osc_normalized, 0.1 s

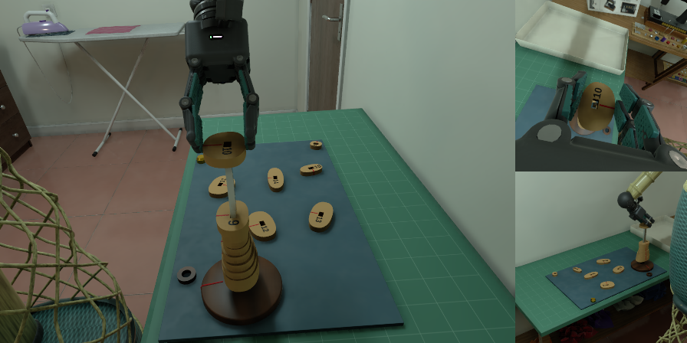R 634 -249 311, -3 -72 -70, -100 4 0, 55. Camera 653 -638 498, 5 84 -54, 99 -9 -5

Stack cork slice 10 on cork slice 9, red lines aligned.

[-0.002, -0.001, -0.093, 0.000, 0.000, 0.000, 0.12]
